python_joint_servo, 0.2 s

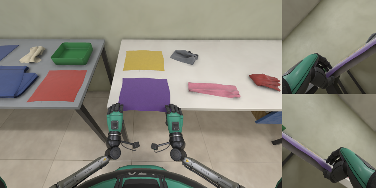R joints -4 35 -51 95 -100 -58 127, 425 -143 801, 86 1 -50, 50 0 86, 24, tips 15 27 124, 21 64 125, 4 66 125, -13 63 122, -27 66 109. L joints -3 28 -50 92 -103 -57 124, 431 108 800, 87 0 -50, -50 0 -87, 23, tips 15 -26 124, 21 -65 125, 4 -64 125, -13 -64 122, -28 -67 109. Torso joints 311. Base. Head 0 49. Camera 104 0 1360, 61 0 -79, 0 -100 0
right.servo_j([-0.065, 0.606, -0.881, 1.661, -1.754, -1.011, 2.211])
right.gripper.move(0.024)
right.move_thumb(0.015, 0.027, 0.124)
right.move_index(0.021, 0.064, 0.125)
right.move_middle(0.004, 0.066, 0.125)
right.move_ring(-0.013, 0.063, 0.122)
right.move_little(-0.027, 0.066, 0.109)
left.servo_j([-0.053, 0.483, -0.874, 1.603, -1.800, -1.000, 2.167])
left.gripper.move(0.023)
left.move_thumb(0.015, -0.026, 0.124)
left.move_index(0.021, -0.065, 0.125)
left.move_middle(0.004, -0.064, 0.125)
left.move_ring(-0.013, -0.064, 0.122)
left.move_little(-0.028, -0.067, 0.109)
torso.move(0.311)
base.move(0.000, 0.000, 0.000)
head.move(0.001, 0.850)

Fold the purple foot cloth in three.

right.servo_j([-0.071, 0.610, -0.879, 1.678, -1.748, -1.009, 2.198])
right.gripper.move(0.016)
right.move_thumb(0.015, 0.031, 0.124)
right.move_index(0.021, 0.059, 0.125)
right.move_middle(0.004, 0.062, 0.125)
right.move_ring(-0.013, 0.057, 0.122)
right.move_little(-0.027, 0.063, 0.109)
left.servo_j([-0.060, 0.488, -0.873, 1.618, -1.798, -1.000, 2.158])
left.gripper.move(0.015)
left.move_thumb(0.015, -0.030, 0.124)
left.move_index(0.021, -0.060, 0.125)
left.move_middle(0.004, -0.059, 0.125)
left.move_ring(-0.013, -0.058, 0.122)
left.move_little(-0.028, -0.062, 0.109)
